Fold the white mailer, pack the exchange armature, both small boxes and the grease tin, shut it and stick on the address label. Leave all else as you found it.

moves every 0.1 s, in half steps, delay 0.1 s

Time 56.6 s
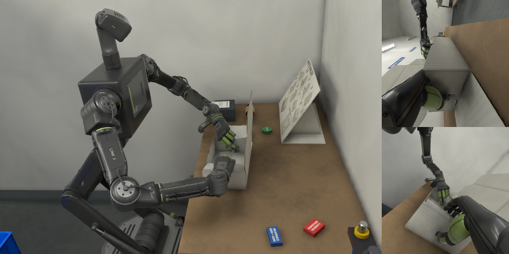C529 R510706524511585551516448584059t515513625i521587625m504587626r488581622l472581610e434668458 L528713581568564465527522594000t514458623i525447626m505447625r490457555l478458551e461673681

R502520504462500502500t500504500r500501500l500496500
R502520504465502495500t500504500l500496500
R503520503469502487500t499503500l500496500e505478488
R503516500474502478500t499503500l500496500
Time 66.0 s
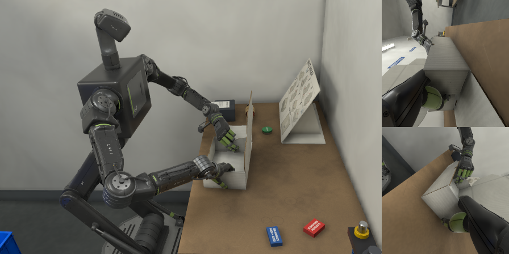C529 R512716518536593501517492598006t515549623i521570625m504570624r488570622l473571609e432660452 L528713581568564466526522594000t514458623i525447626m505447625r490457555l478458551e462674681

hold
R500526497 L495514496t504477489i496514494m500512493
R498514499 L495510496t501496499i499502499m500502499
R500512500 L495508496t500502500i500498500m500498500
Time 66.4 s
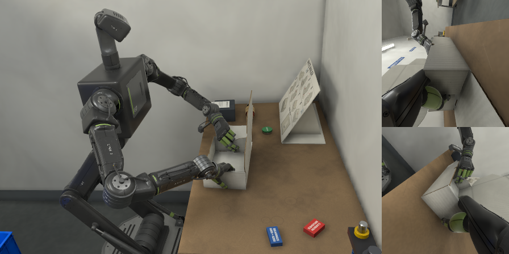C529 R512716518536593501517492598006t514549623i521570625m504570624r488570622l473571609e432659452 L528713581568565466526522594000t514459623i525447626m505447625r490457555l478458551e462674681

R500512500 L495504496t500503500i499497500m499496500
Rt502509496 L495504496t500508500i500492499m499493499r500501501l500501501
L495496496498502496500t500517501i499483499m500485500r500501502
Rt501509496 L489470501501504508500i499486499m501488500r500501505l500501504
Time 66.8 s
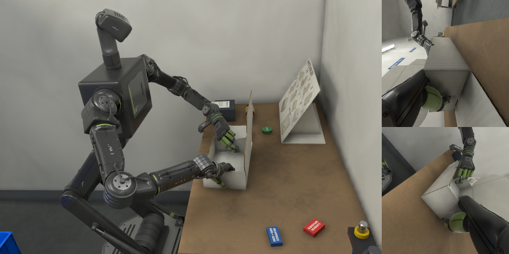C529 R512716518536593500517493598006t515549623i521570625m504570625r488570622l473571609e432659452 L528713581569564465527522594005t515463623i525443626m505442625r490457556l478458551e461674681

L485440506506504521500t500509501i499493500r500501504l500501503
Rt501510496r500498499 L487428513513502529500t500501500r500502506l501501506
L490434515516502531500r500501505
L496446520513502531500i500501500r500501505l501501504
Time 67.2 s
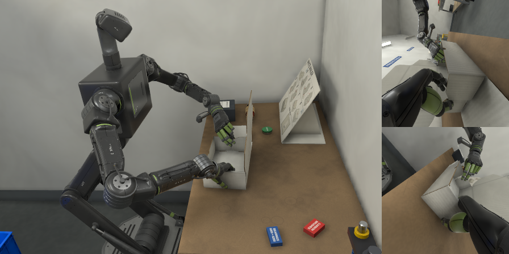C529 R512716518536593500517493598006t515549623i521570625m504570625r488570622l473571609e432659452 L524703582558574467526521594032t515477624i524430625m506431625r490459561l478460555e465669683

L502454530512502533500r500500502l500500502
Rr500499500 L505466541509504533500r500500501l500500501
L508476550506504534500
L512490561503506534500
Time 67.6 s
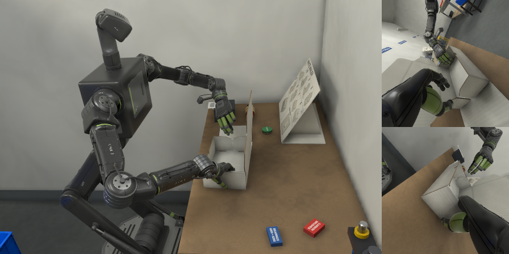C529 R512716518536593500517493598006t515549623i521570625m504570625r488570621l473571609e432659452 L523693588538589473523519595030t515476624i524431626m506431625r490460566l479461559e470661684

L514498568501506534500
Rr500498500 L514504571496506533500
L514508574493506531500
L513516573488504527500
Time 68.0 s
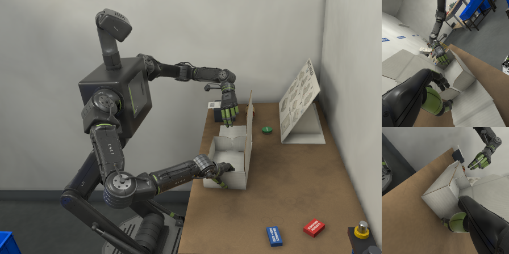C529 R512716518536593500517493598006t515549623i521570625m504570625r488570622l473571609e432659452 L525693603513595472522525594030t515476624i524431626m506431625r490460566l479461559e470658686

L513526570485504521500
L514542565479504516500
Rt500510496 L514554555475502511500
L510568542476500507500
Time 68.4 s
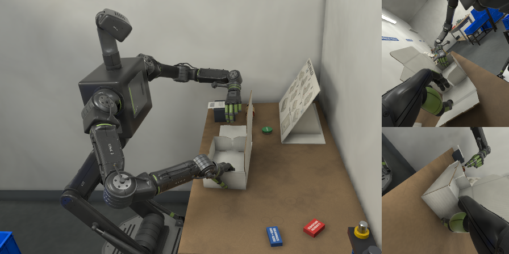C529 R512716518536593500517493598006t515549623i521570625m504570625r487570622l473571609e432659452 L527698618496591460520540589030t515476624i524431626m506431625r490460566l479461559e469660686

L506576528479500506500
L503550513487500503500
L502516501497500500500
L500500500
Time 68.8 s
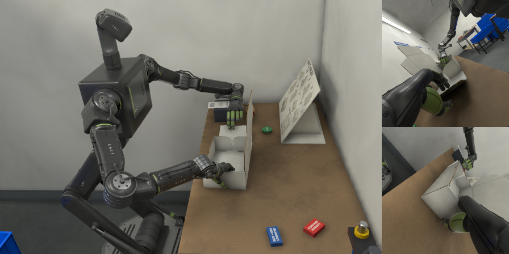C529 R512716518536593500517493598006t515549623i521570625m504570625r487569622l473571609e432659452 L528712624493584446518554582030t515476624i524431626m506431625r490460566l479461559e469668681

hold
hold
hold
L503500500
L504500498
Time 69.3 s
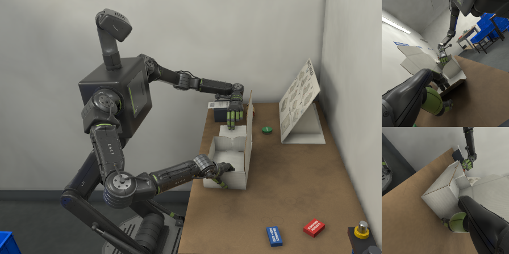C529 R512716518536593500517493598006t515549623i521570625m504570625r487569622l473571609e432659452 L528712624493584446518554582030t515476624i524431626m506431625r490460566l479461559e469668681

hold
hold
hold
L498490490505500504500t500496500i500506500m500505500
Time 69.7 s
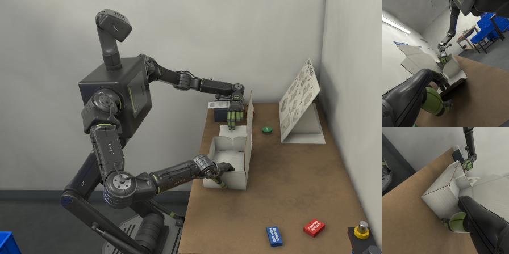C529 R512716518536593500517493598006t515549623i521570625m504570625r487569622l473571609e432659452 L528712624493584447518554582030t515476624i524431626m506431625r490460566l479461559e469668681

L498484480508500506500
L496484476509500505500i500506500m500505500
L495488475510500500500t500497501i500506500m500505500
L493488476510500498500i500506500m500505500
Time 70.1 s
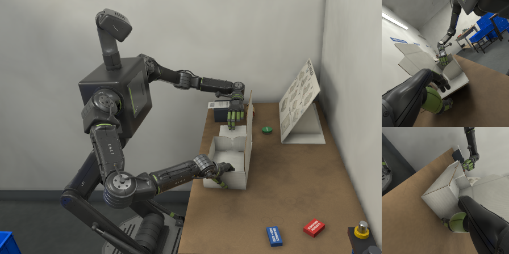C529 R512716518536593500517493598006t515549623i521570625m504570625r487569622l473571609e432659452 L528709620490587451517550585020t515472624i524437626m506436625r490460566l479461559e470667681

L495488481507500498500t500496500i500506500m500505500e501488508
L497488487506500499500t500494500i500506500m500505500
L499490492506500499500t500498500i500506500m500505500
L498494493i499506500m500505500
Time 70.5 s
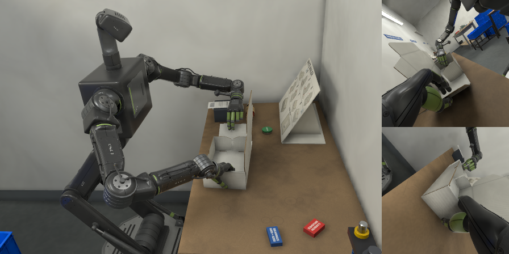C529 R512716518536593500517493598006t515549623i521570625m504570625r487569622l473571609e432659452 L527707617491590456517545588010t515468625i524445626m506442625r490460566l479461559e470665682

L499496494m500505500
L500496497501500498500t500496499m500501500
L500494497503500500500t501491498i499503499m500501499
L499490494504500498500t501486496i499505497m500503497r500500497l500500498
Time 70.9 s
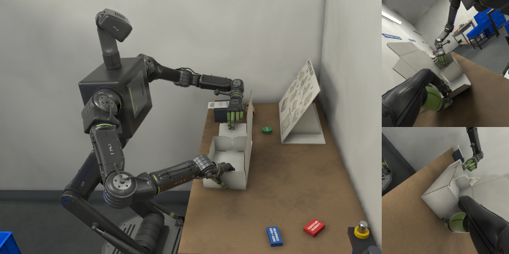C529 R512716518536593500517493598006t515549623i521570625m504570625r487569622l473571609e432659452 L527706616492590458518543589004t515468625i523450626m506447625r490460566l479461559e470664683

L499486492507500498500t502482494i498508496m500506496l501500497
L496472483515500497500r500500497
L493456474522500495500i497510496r500500497l501499498
L492448462525500495500t501486495r500500497l500500498
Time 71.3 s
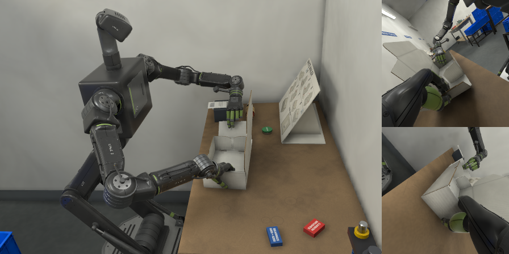C529 R512716518536593500517493598006t515549623i521570625m504570625r487569622l473571609e432659452 L526702614493594466518535592000t515463624i523449625m506449623r490460562l479461557e471662684

L490446453527500496500m499505498r500500497l500500498
L487450443528500494500r500500497l500500498
Ri500497499r500498499l500499500 L487456437526500493500
L486464432525500495500r500499498l500499498
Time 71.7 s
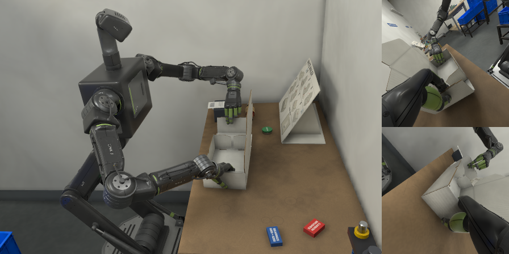C529 R512716517536593501517492598006t515549623i521570625m504570625r487569622l473571609e432659452 L524691604497599486519515597000t515462623i523450625m506449624r490460559l479460554e477657682

L486472429522500495500
L484480428518500497500
L486488432513500497500r499499499l500499499e541494451
L491494457
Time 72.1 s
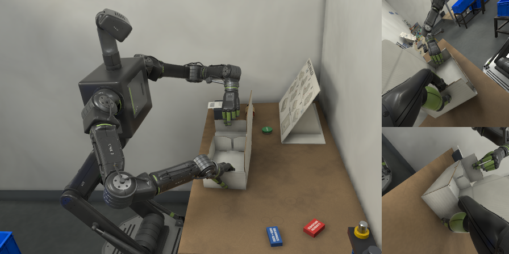C529 R512716518536593501517493598006t515549623i521570624m504570625r487569621l473570609e432659452 L521686589500600502519498598000t515462623i523449625m506448624r490459557l479459552e487656672

L497498485
Lr500499499
hold
Lt501487496r500499499l500500499
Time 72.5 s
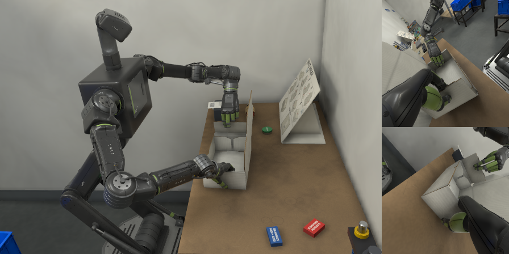C529 R512716518536593500517493598006t515549623i521570624m504570625r487569621l473570609e432659452 L521685585501600504519496598000t515463623i523449625m506448624r490458556l478458551e490655668

Lt501493498i500501499m500502498r500499500
Lt500509502i502482503m500491502r500505512l502503504
Lt500529504i502460503m500470505r499498543l504507525
L500502503500500500500t498543501i499452499m500457503r496461563l500489550
R498512499 Lt500534498i498468497m498459499r494432550l493449550
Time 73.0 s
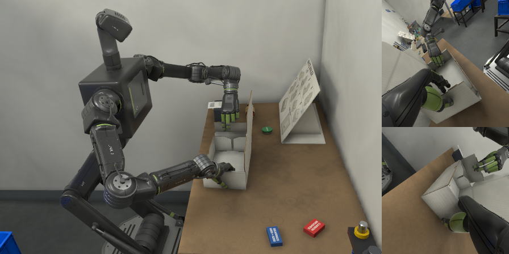C529 R512716518536593500517493598006t515549623i521570624m504570625r487569621l473570609e432659452 L521686585501600503519497598042t515481628i525420629m506429628r490463586l482466567e490655668

Lt501521496i496483496r499439520l491435526
Lt501514496i498493498m498488497r501475502l494449500
Lt500507498r502490498l499483495
Lt500502499l500492496
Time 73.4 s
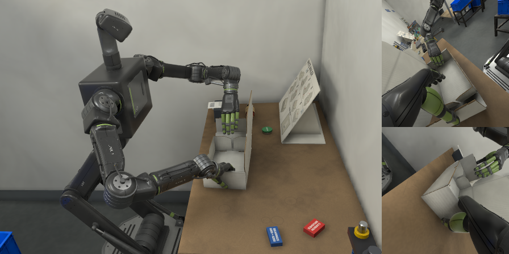C529 R512716518536593500517493598006t515549623i521570624m504570625r487569621l473570609e432659452 L521686586501600503519497598096t515512623i521395625m504395626r487398623l472401605e490655669

Lm500499500
L501496506t500494502i500505501m500506500r500505500l499507503
L515480538496500502500t500482502i500512501m500512500r500512500l500509504
L529466575493500502500m500512500r500512500l500508504
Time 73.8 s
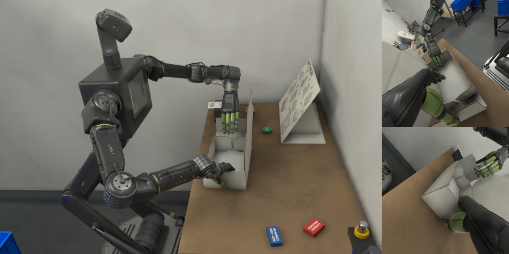C529 R512716518536593500517493598006t515549623i521570624m504570625r487569621l473570609e432659452 L521685587501600503520497598096t515510624i521400626m504398625r488397622l472403606e490655669

Rt500510496 L529466594490500502500i500507499m500512500r500511500l500506502
L524478597490500502500t500499499i500507499m500505500r500504500
L521492597490500502500t500498499i500503499m500505500r500504500
L521504597489500504500i500503500m500503500r500504500
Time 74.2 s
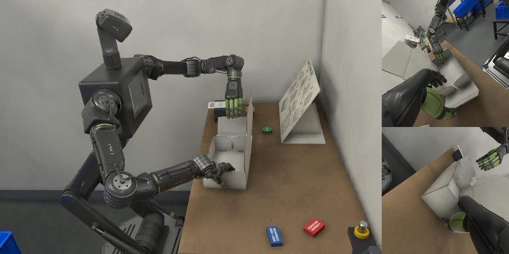C529 R512716518536593500517493598006t514549623i521570624m504570625r487569621l473570609e432659452 L527680607499600496519504598069t515495624i521412626m504410625r488409622l472411609e483651679

L519522593485500503500t500491500i500502500m500503500
L517542584482500503500t500499500i500502500
L515562564481500505500
Rt500511496 L508572538476500507500
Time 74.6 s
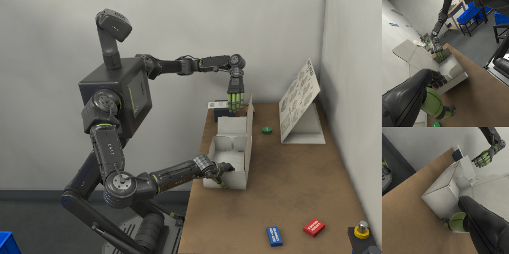C529 R512716518536593500517493598006t514549623i521570624m504570625r487569621l473570609e432659452 L531686626497598483519517597062t515491624i521414625m504413625r488413622l472411609e474650687

L500570497472500506500e489534491
L492560462469500506500e497540482
L488542439469500506500e499542476
L486524432469500506500
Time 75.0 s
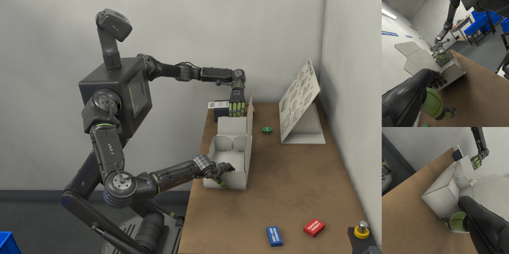C529 R512716518536593500517493598006t514549623i521570624m504570625r487569621l473570609e432659452 L530700623492592462518539590064t515493624i521414625m504414625r488413622l472411609e472658686

L486508435469500506500
L485500436471500507500
L487496440469500506500
L487498443469500506500
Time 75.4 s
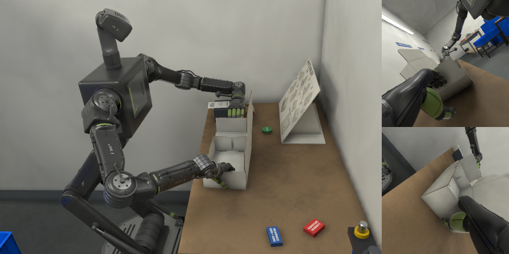C529 R512716518536593500517493598006t514550623i521570624m504570625r487570621l473570609e432659452 L527702608488580442515559579063t515493624i521415625m504414625r488413622l472411609e471667680

L489502450471500507500i500499500
L490504453474500507500
L490500456483500504500
L490498458492500501500e500512487
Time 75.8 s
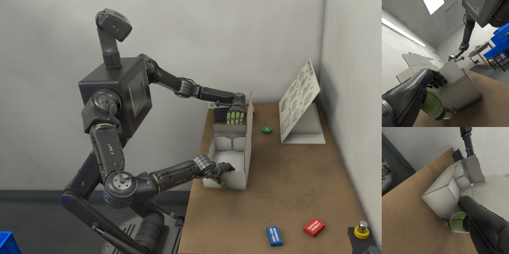C529 R512716518536593500517493598006t514550623i521570624m504570625r487570621l473570609e432659452 L525701598485567427513574566064t515493624i521414625m504414625r488413622l472411609e471675673

Rr501499500 L491496457
L491496457
L489498457
L490500461
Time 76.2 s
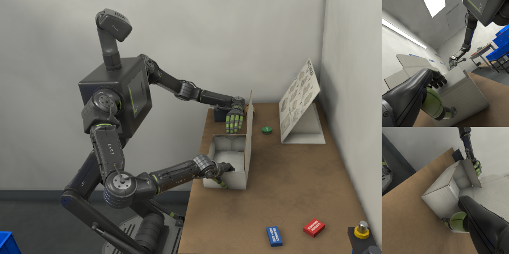C529 R512716518536593500517493598006t514550623i521570624m504570625r488570622l473570609e432659452 L523701588485564425513577563064t515493624i521414625m504414625r488413622l472411609e471677670

Rt500511495 L495500475
hold
hold
Lm501500501
L500502500503500500500t500494500i500506500r500505500l500506500
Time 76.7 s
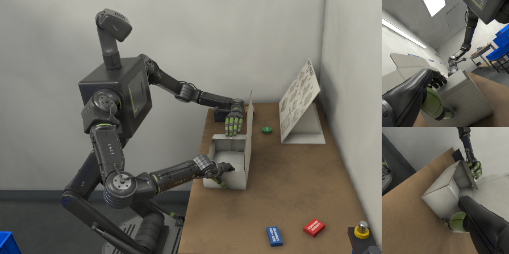C529 R512716518536593500517493598006t514550623i521570624m504570625r488570622l473570609e432659452 L522701583485564425513577563064t515493624i521414625m504413625r488413622l472411609e471679668

L499506494515500497500
L498512490531500494500t500494500i500501500r500505500l500505500
L496514489536500494500t500493500i500503500m500502499r500504500
L498516490538500492500i500504500e521468515
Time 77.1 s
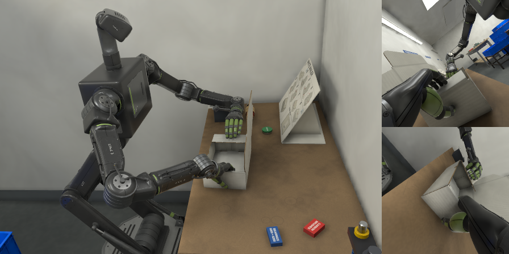C529 R512716518536593500517493598006t514550623i521570624m504570625r488570622l473570609e432659452 L522702583486570430514572568059t515489624i521417625m505413626r488417622l472417609e472676669

Rt501511495i499498500 L498518490536500491500t500494500i500506500m499503499r500501500l500502500e524470509
L496522492536500491500t500495500i500506500m499503500r500501500e523474503
L498522493536500491500t500495500m500503500l500503500e523476501
L499520494534500489500t500495500i500504500m500503500e521476499
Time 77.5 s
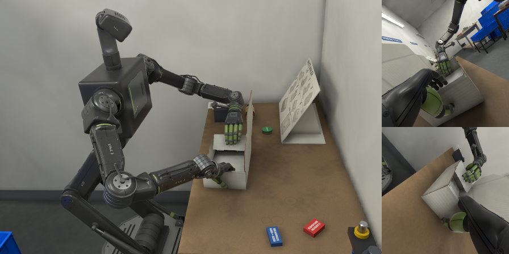C529 R512716518536593500517493598006t515550623i521570625m504570625r488570622l473570609e432659452 L522707582491589455517546587050t515484624i521420625m504417625r488420622l472419609e477670672

L499520494528498482500t500495500i500504500m500503500r500501500l500503500
L500518497523498475500t500495499i500505500l500503500
L502516501514498470500t500494499i500505500m500503500
L503512503504498467500t501493499i500505500m500503500r500501500l501503500
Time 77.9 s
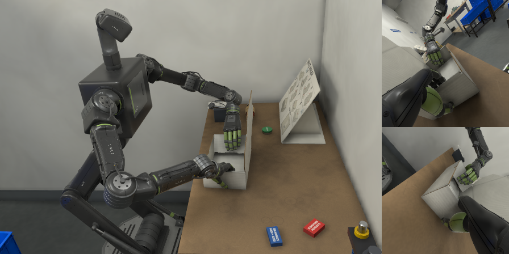C529 R512716518536593500517493598006t515550623i520570625m504570625r488570622l473570609e432659452 L522711582504597476521523595043t515480624i521424625m504420625r488421622l472423609e480666672

L503510503498500467500t500492499i499505499m500503500r500502500
Rr499498500 L505508504496500471500t500492499i499506499m500503500l500503500
L505506504497500479500t500492499i500507499m500503500r500502500
L503506505498500490500t500491499i500508499m500504500r500502499l500502500
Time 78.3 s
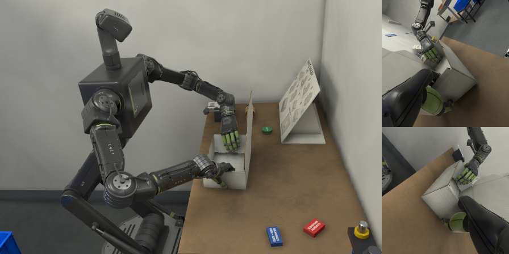C529 R512716518536593500517493598006t515550623i520570625m504570625r488570622l473570609e432659452 L524713583524594477524517596035t516475624i521427625m504423625r488422622l473426609e476666676

Rm500498499r500497499 L503506505498500496500t500491498i500509498r500502499l500502500
L503504505t499490497i500511498m500504499r500502500l500503500
Rt500511496i501497500 L505504507t500490497i500512498m500503499l500503500
Rm500499500r500498500 Lt500490498i499512498r500502500
